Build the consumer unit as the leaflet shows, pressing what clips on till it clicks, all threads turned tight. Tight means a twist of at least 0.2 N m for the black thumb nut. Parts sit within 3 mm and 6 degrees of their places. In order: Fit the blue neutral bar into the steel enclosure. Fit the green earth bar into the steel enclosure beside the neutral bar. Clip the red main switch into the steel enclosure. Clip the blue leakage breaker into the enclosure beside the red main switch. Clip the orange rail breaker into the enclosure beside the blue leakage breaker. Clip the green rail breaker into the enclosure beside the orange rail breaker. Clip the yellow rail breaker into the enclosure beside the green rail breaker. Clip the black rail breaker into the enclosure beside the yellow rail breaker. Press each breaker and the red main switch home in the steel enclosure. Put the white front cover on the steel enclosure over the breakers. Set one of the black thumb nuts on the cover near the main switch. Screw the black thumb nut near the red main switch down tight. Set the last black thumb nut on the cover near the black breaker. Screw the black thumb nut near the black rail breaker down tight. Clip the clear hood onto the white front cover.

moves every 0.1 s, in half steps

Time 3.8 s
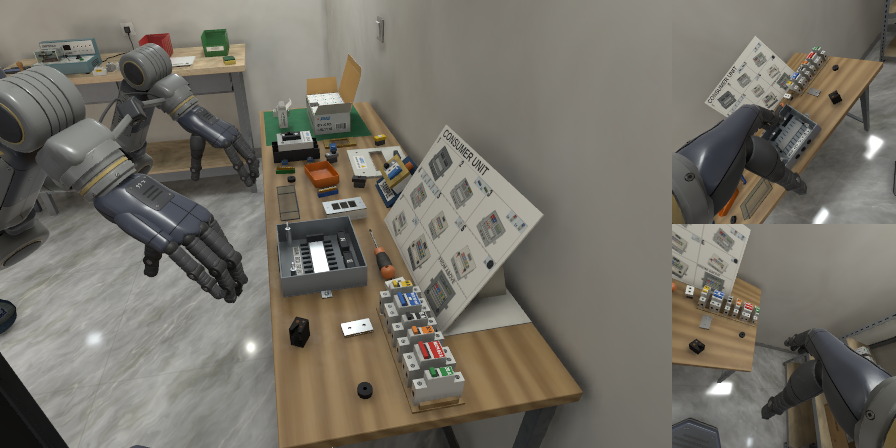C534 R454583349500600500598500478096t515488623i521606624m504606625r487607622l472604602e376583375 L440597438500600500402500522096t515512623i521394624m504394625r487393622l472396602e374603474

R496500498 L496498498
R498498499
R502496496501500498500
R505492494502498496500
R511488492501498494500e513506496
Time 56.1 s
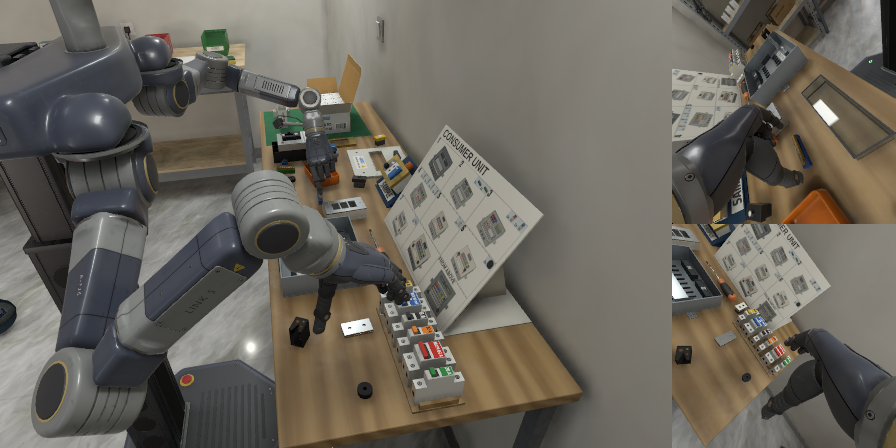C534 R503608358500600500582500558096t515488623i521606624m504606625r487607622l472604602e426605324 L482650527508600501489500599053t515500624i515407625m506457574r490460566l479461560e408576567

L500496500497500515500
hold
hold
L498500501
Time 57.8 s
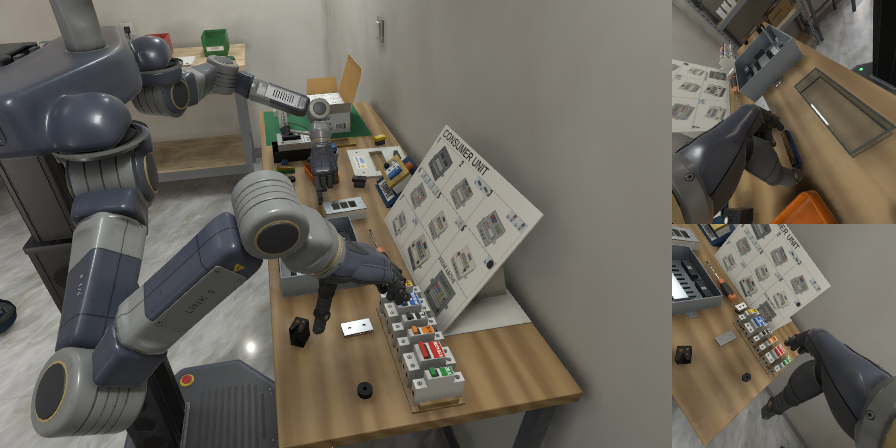C534 R503608358500600500582500558096t515488623i521606624m504606625r487607622l472604602e426605324 L483658528500600500490500600046t515495624i515411625m506457574r490460566l479461560e413580566

Lt500495500i500505500
hold
Lt500496500i500505500
Lt500496500i500505500
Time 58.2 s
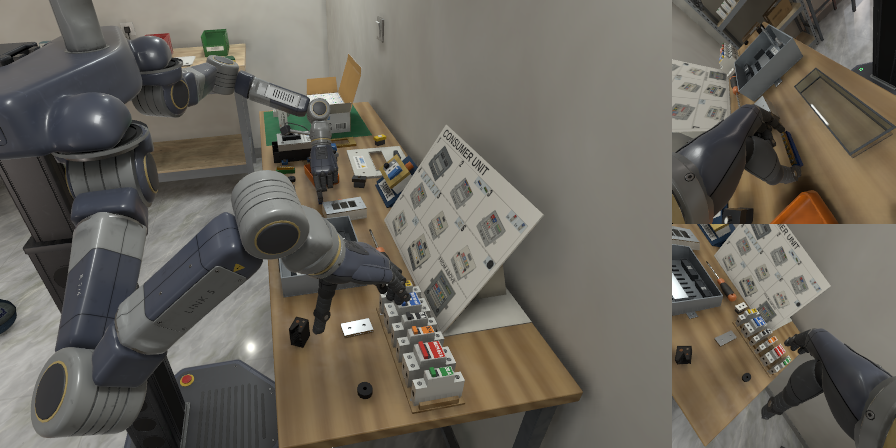C534 R503608358500600500582500558096t515488623i521606624m504606625r487607622l472604602e426605324 L483658528500600500490500600039t515491624i515417625m506457574r490460566l479461560e413580566

Lt500496500i500505500
Lt500498500i500503500
L500500500t500493500i501507500m500500498r500500499l500500499
Lm500500497r500500497l500500498
Lt500492500i501507500
Li500507499m500500498l500499498
Lr500499498
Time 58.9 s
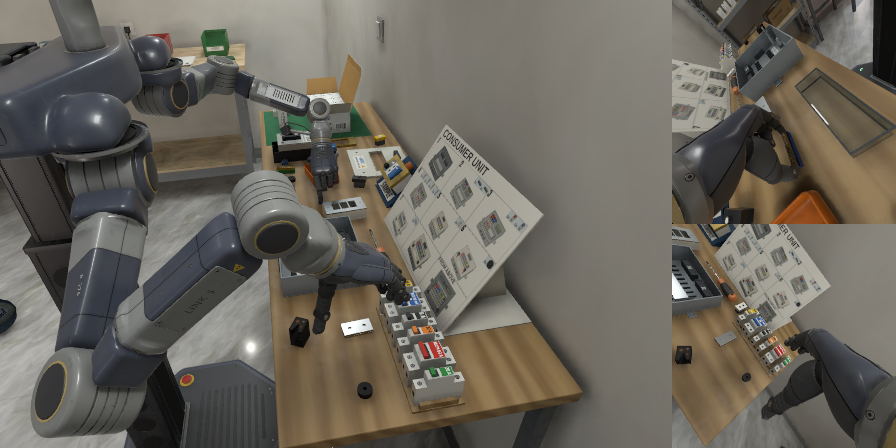C534 R503608358500600500582500558096t515488623i521606624m504606625r487607622l472604602e426605324 L483658528500600500490500600036t515489625i515419625m506457571r490460563l479460557e413580566

Lm500499499l500499499
Lt500496500i500503500r500500499
Lt501500500i500500501m500500501r500501501l500501501
Lt500502500i500498500l500501501
Lt500503500i501497500
Lt500504500i501496500
Lt500504500i500496500
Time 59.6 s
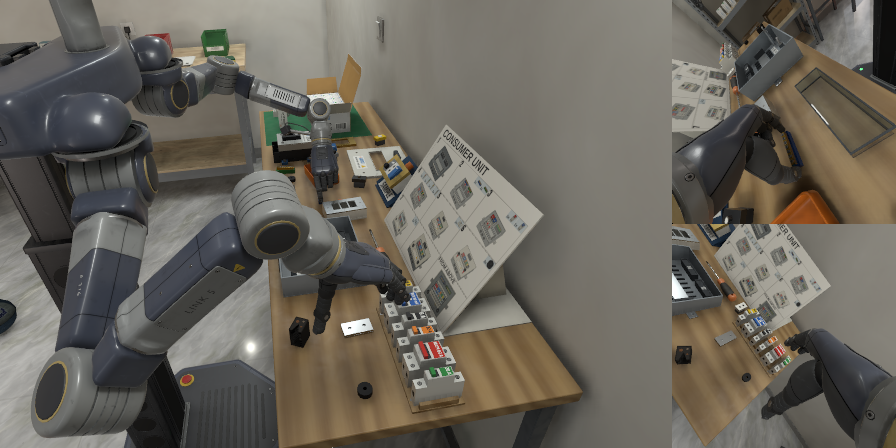C534 R503608358500600500582500558096t515488623i521606624m504606625r487607622l472604602e426605324 L483658528500600500490500600042t515493625i516415626m506457571r490460563l478461557e414580566

Lt500502500i500496500r500500501
L497498500m500500502r500500502l501500501
Ll501500502
Lm500500502r500500502
Ll500500501
Lm500500501
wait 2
L497496500
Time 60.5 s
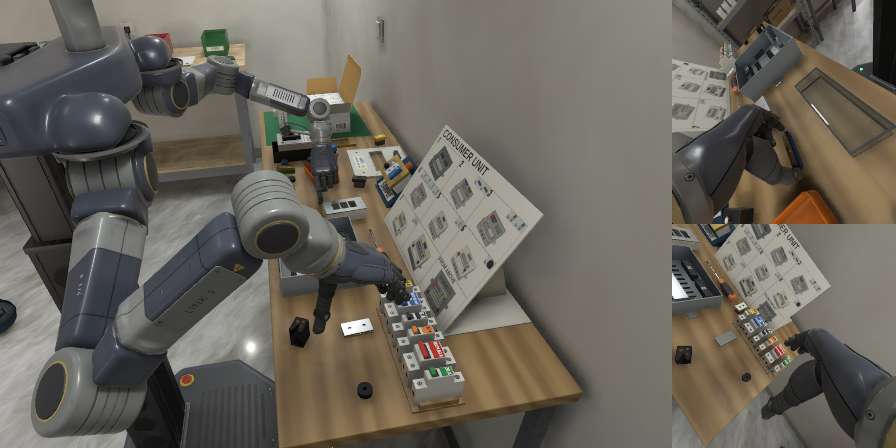C534 R503607358500600500582500558096t515488623i521606624m504606625r487607622l472604602e426605324 L483658528500600500490500600045t515495625i515412626m506457574r490460566l479461559e413580566

hold
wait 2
Lt500497500i500504500
hold
Lt500497500i500504500
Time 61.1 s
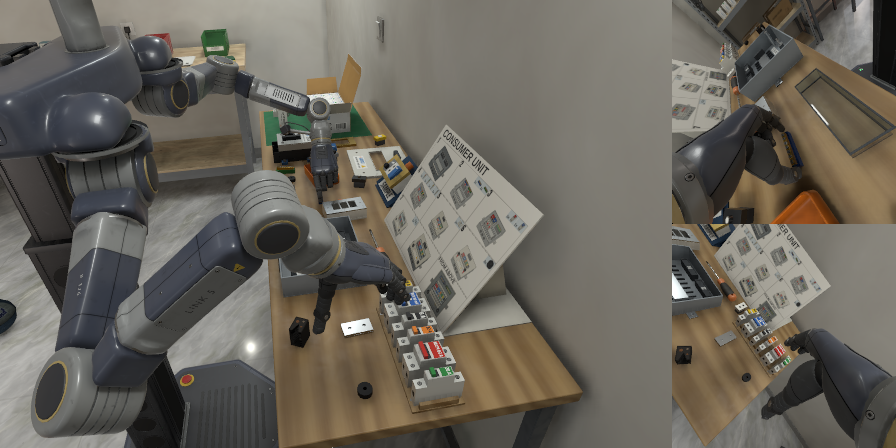C534 R503608358500600500582500558096t515488623i521606624m504606625r487607622l472604602e426605324 L483658528500600500490500600042t515493625i515415626m506457574r490460566l479461559e413579566

Lt500497500i500505500
Lt500497500
Lt500497500i500505500
Lt500501500i500501500
Lt500494499i500507499m500500499r500499499l500500499
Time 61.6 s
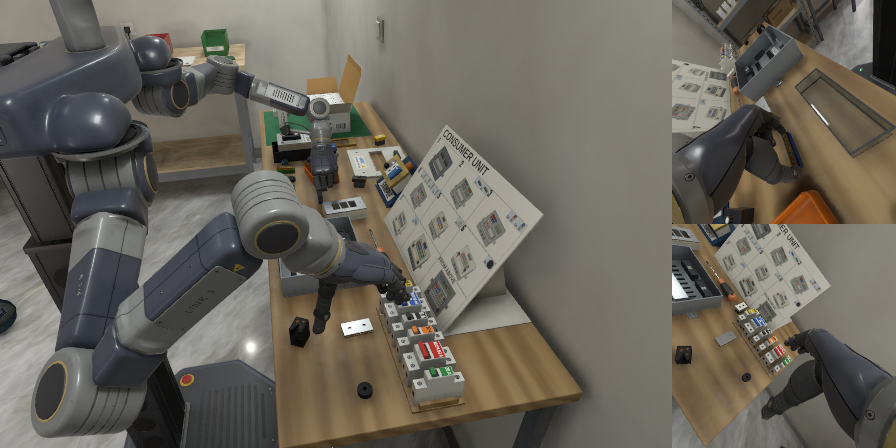C534 R503608358500600500582500558096t515488623i521606624m504606625r487607622l472604602e426605324 L483658528500600500490500600037t515490624i515420625m506457573r490460565l479461559e413579566

Lm500500497r500499498l500500498
Lt500492499i500508499r500500497
Lt501490500i501509500m500500497r500500497l501499498
Lt500488499i501511499m500500497l501499498
Lt500487500i501512499r500499498l500499498
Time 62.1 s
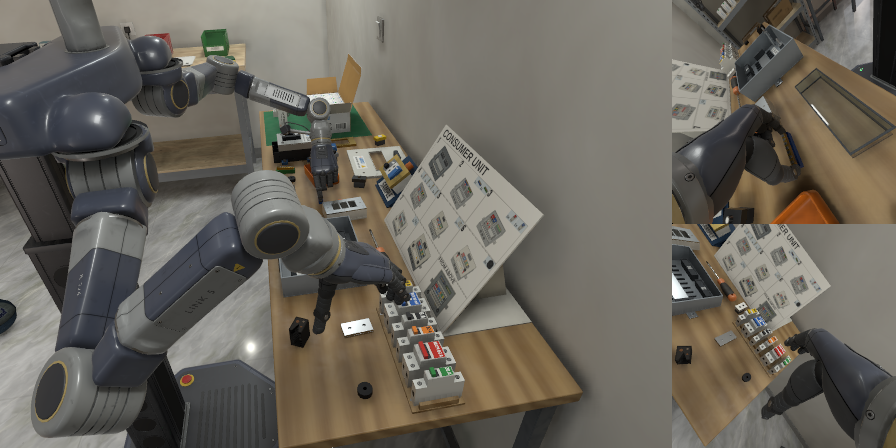C534 R503607358500600500582500558096t515488623i521606624m504606625r487607622l472604602e426605324 L483658528500600500490500600036t515489624i515421625m506457569r490459562l479460556e413579566

L499488498t500486499i501513498m500500498r500499498l500500498
L499466498t501485499i501515498m500499498l500500498
L498440501t501484498i501516497m500499498r499499498e498466504
L497420500t501483498i502517497m500500498l500499499e491452505
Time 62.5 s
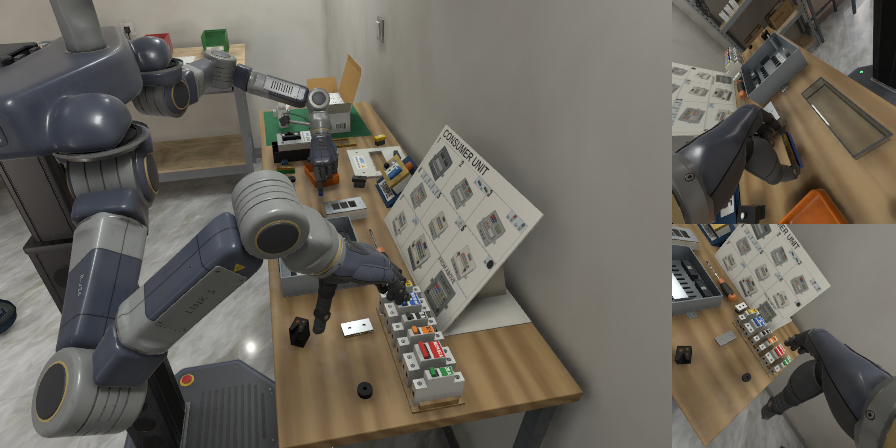C534 R503608358500600500582500558096t515488623i521606624m504606625r487607622l472604602e426605324 L483648528500600501490499600035t515489624i514422625m506456567r490458560l479460554e412576566

L499410490t501482498i502518497m500500498r500499498l500499499e495452504
L505412475t501480497i502519497l500499499e504452499
L511430451e519458494
L517456425498498501500t501478497i502521496m500500499r500500498l500500499e532472491
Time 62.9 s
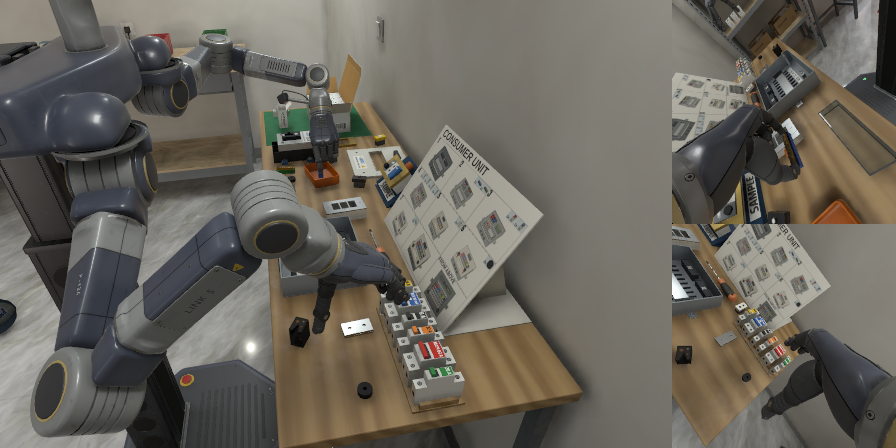C534 R503608358500600500582500558096t515488623i521606624m504606625r487607622l472604602e426605324 L485632520500600500490500599035t515489624i515421625m506456565r490458558l478459553e413565566

L521478408498496501500t502477497i503522496m500499498e546486487
L523492401500496500500e552494484
L522498400500496500500e558492479
L522498400500496500500t501477497m500500499r499499499l500499499e560488475
